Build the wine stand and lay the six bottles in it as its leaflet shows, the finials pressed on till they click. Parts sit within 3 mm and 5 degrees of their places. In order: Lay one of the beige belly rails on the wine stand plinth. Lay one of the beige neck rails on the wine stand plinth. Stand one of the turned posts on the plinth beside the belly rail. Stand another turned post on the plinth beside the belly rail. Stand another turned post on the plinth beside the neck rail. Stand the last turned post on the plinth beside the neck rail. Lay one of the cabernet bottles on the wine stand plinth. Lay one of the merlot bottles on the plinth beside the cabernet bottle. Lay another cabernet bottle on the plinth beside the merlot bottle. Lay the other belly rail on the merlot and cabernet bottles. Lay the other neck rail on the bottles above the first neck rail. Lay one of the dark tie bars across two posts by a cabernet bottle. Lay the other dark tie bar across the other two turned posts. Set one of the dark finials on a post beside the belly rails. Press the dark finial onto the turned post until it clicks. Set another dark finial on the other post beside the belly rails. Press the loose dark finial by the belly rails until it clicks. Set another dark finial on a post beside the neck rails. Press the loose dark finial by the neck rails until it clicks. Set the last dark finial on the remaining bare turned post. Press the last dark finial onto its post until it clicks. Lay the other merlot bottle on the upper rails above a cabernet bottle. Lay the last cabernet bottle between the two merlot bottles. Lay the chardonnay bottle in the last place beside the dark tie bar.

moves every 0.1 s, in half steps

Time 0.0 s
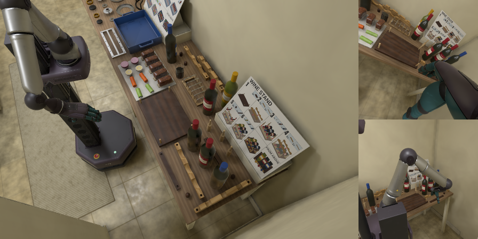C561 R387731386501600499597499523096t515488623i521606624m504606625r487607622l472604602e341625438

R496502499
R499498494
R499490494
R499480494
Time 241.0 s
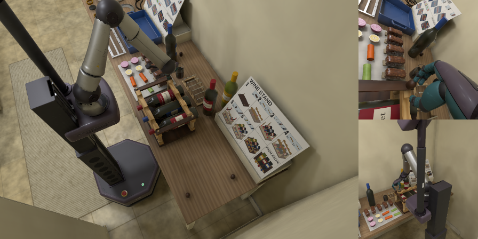C561 R480759471500600502506498600031t515524624i524570625m507570625r490540566l479539560e434635439

hold
R499510494497500500500
R498498493
R498490493
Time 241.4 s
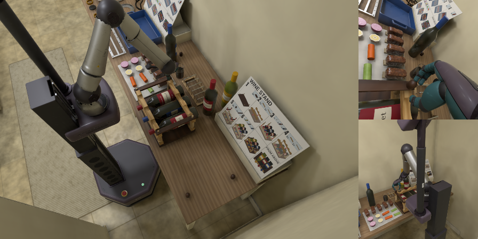C561 R480760471500600501506499600032t515524624i523571625m507570625r490540567l479539560e434635439

R499482494
R498476496i500498500
R498480496i500498500
hold
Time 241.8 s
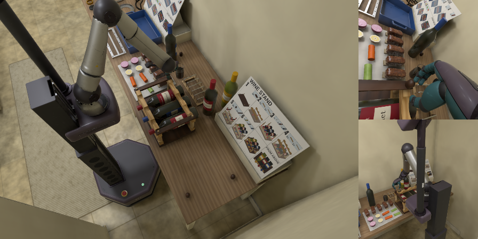C561 R479757470500600500506500600031t515524624i523569625m507570625r490540567l479539560e432633438

hold
hold
R504482491499502502500t500495500i500506500m500505500
R511466478500506503500
R532454446500516507500
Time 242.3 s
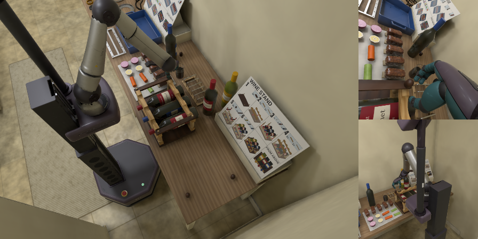C561 R480754469499600500507500600039t515520624i523574625m507574625r490540567l479539560e430632437

R552456414499528512500
R568466389498536513500
R574478378498538513500
R575488374497538510500
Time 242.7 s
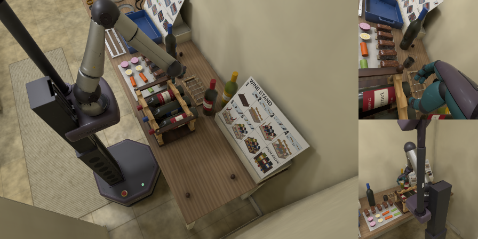C561 R490748454493600500525502597041t515519624i523575625m507575625r490540567l479539560e432631433

R574498371496536509500
R574506371495536506500
R574512371495534504500
R573518373494534501500
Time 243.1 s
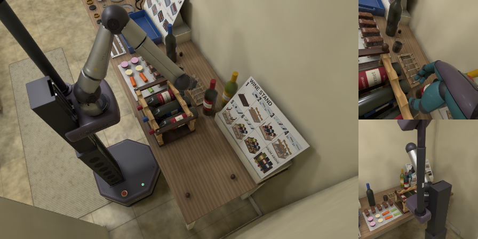C561 R502749433488599500544505590041t515519624i523575625m507575625r490540567l479539560e441635429

R573522373494532498500
R572526374495532496500
R574530375495532496500
R572534377495532496500
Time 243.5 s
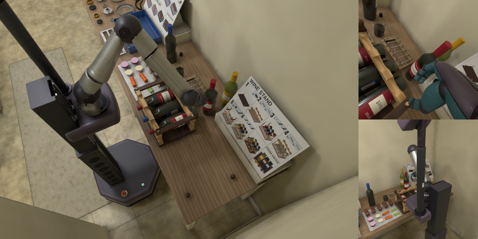C561 R515753412489599499560507580041t515519624i523575625m507575625r490540567l479539560e452642424

R573538380496532495500
R573540380496532495500
R573544380498530496500
R573546383499530494500
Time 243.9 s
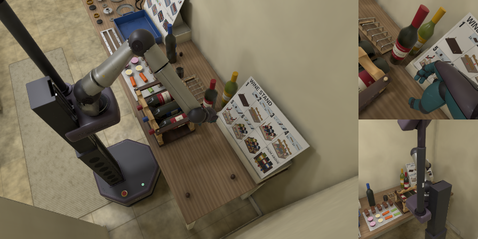C561 R528760393490600499573508568041t515519624i523575625m507575625r490540567l479539560e463651417

R573548383498530493500
R572550384498530493500
R572550384498530493500
R572552387498530493500
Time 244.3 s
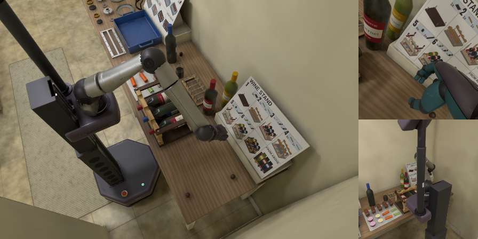C561 R540768373493600500584506554041t515519624i523575625m507575625r490540567l479539560e472664406

R572554387499530492500
R573556390499530492500
R571556389499528492500
R572558391500528493500
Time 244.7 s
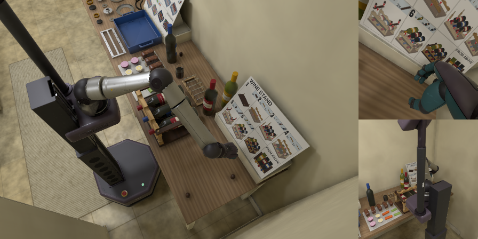C561 R553777355496600500592504539041t515519624i523575625m507575625r490540567l479539560e478679394

R568558396499528492500
R557554415499524494500
R540544438499516494500
R522526466498510496500
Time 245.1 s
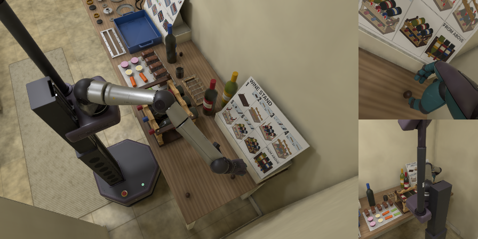C561 R563787339498600501596502527041t515519624i523575625m507575625r490540567l479539560e479697382

R509512487
hold
hold
hold
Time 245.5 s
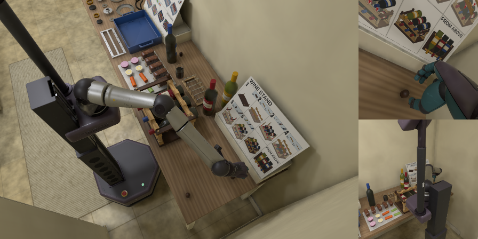C561 R564789337500600500597500524041t515519624i523575625m507575625r490540567l479539560e478700380

R497498500
hold
R496498502
R495498504
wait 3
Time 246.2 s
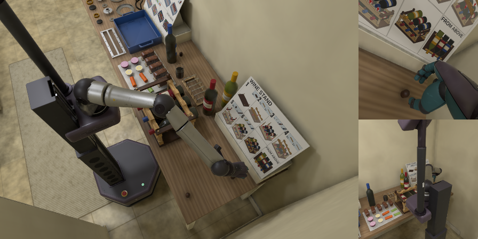C561 R564789338500600500597500524041t515519624i523575625m507575625r490540567l479539560e478699380

R500516497
R502538494501500498500
R503566492
R502580494
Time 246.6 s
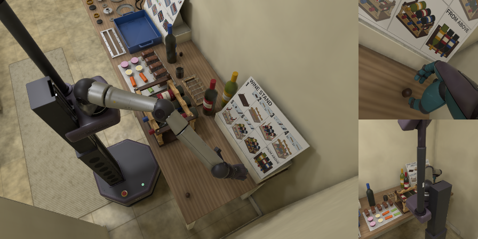C561 R565796337500600500597500525041t515519624i523575625m507575625r490540567l479539560e478704378

R500576497
R497558500
R497532500
hold
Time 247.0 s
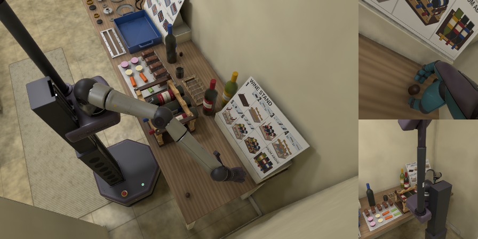C561 R565805337500600500597500525041t515519624i523575625m507575625r490540567l479539560e476714375

R497504500
hold
hold
hold
Rt500506500i500495500m500496500
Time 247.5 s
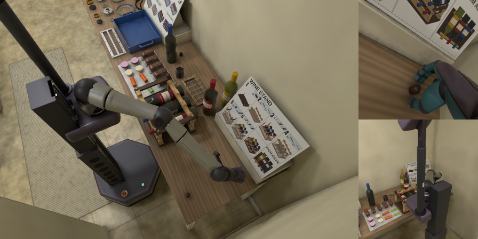C561 R565806337500600500597500524041t515519624i523575625m507575625r490540567l479539560e476715374

hold
Rt500505500i500495500m500496500
Rt500504500i500495500m500496500
Rt500504500i500495500m500496500
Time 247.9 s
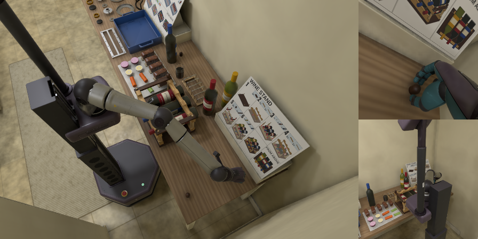C561 R565806337500600500597500524027t515526624i523568625m507569625r490540567l479539560e476715374

Rt500504500i500495500m500496500
Rt500504500i500495500m500496500
Rt500504500i500495500m500496500
Rt500499500i500499500m500496500
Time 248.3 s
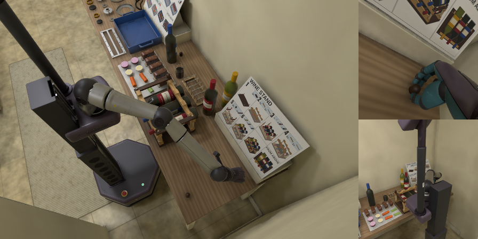C561 R565806337500600500597500524020t515529625i524563626m507564625r490540567l479539560e476715374

Rm500496501
Rm500495500
Rt501506499i500497499m500500499r500500499
Rt501512497i500495498m500499498r500500497l500500498
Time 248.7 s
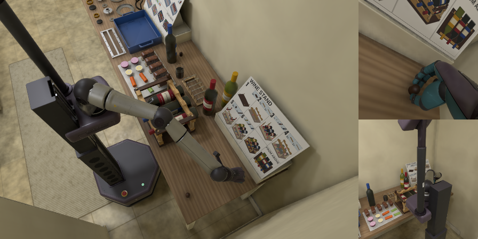C561 R565806337500600500597500524019t515529624i524563625m507562625r490540566l479539560e476715374

Rt500509498i500496499m500500499l501500497
Rt500508498i499495499m500498499r500500497
Rt501509498i499494499m499496499r500500497l501501498
Rr500500497l500500498
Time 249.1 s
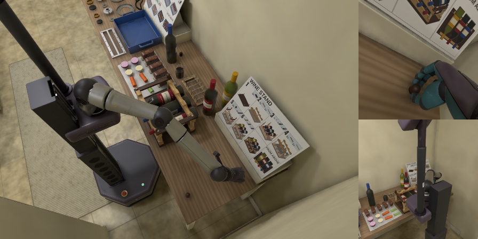C561 R565806337500600500597500524017t514530624i524563626m506562625r490540562l479540556e476715374

Rr500500497l500500498
Ri499494498r500500497l500500498
Rl500501498
R497494500r500501498l500501498
R497482500
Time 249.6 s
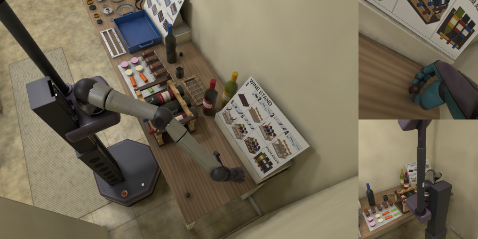C561 R565806337500600500597500524017t514530624i524562625m506562625r491540558l479541553e476715374

R497464500i499494498r499501498l500501498
R496446505
R492432511
R483418530t502510498r500502499
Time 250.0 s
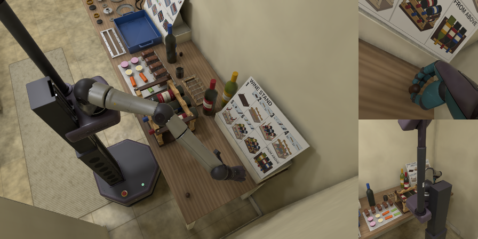C561 R565799337500600500597500524017t514530624i524562625m506562625r490541557l478542551e478708377

R471406550e511376563
R459404574
R449406587500500503500t502512497i498492498m500496498
R442412594t502513496
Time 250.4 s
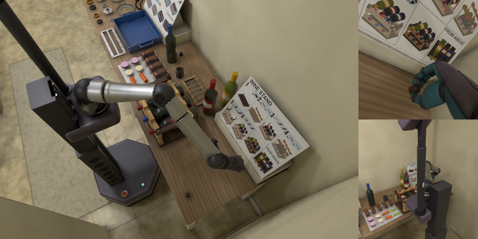C561 R560784347501600500597499524017t515530624i524562625m506562625r490543556l478542551e479687389

R436418594t502514496i498491497m500495498
R429424597
R425430599
R423434599
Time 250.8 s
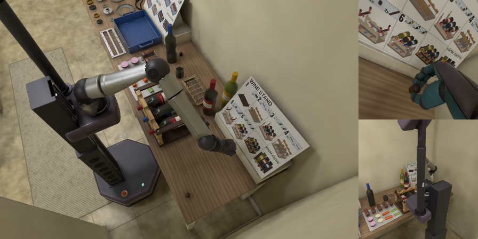C561 R549771362500600500597500524016t515531624i523562625m506562625r490543556l478542551e473667403

R421438598500500503500
R419440597
R418442596
R415444596
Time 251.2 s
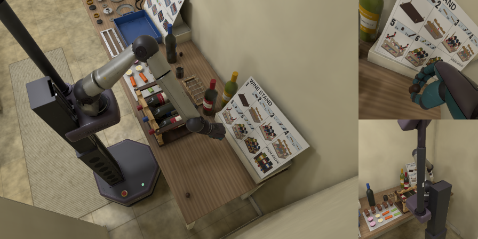C561 R536761379500600500597500524016t515531624i523562625m506562625r490543556l478542551e463651415

R415448596500502503500
R414454598
R414462598500504500500
R412480597500504500500
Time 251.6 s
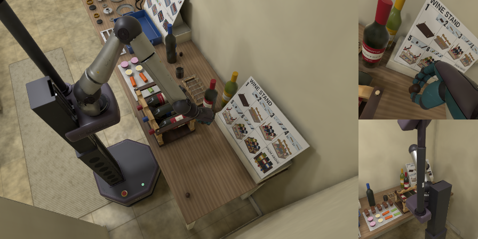C561 R523753395499600500597500523016t515531624i523562625m506562625r490543556l478542551e448638423

R415502589498506499500
R437524563
R464538536
R486532512
